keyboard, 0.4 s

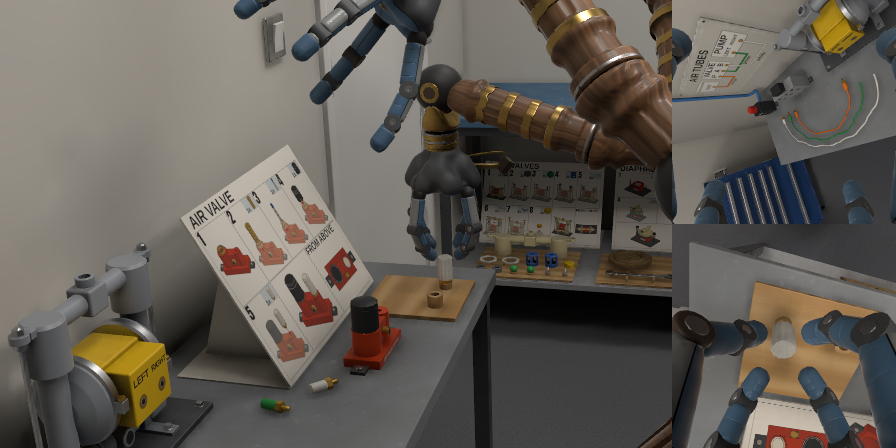R 151 615 1644, 0 100 0, -77 0 -64, 49, tips 0 -34 179, 35 0 179, 0 34 179, -34 0 179. L -39 199 1127, -75 61 -24, 3 40 92, 195, tips 0 110 179, 110 0 179, 0 -110 179, -110 0 179. Camera 705, -2 32 95, 100 7 0

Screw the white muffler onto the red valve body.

R> a1 f19 x1
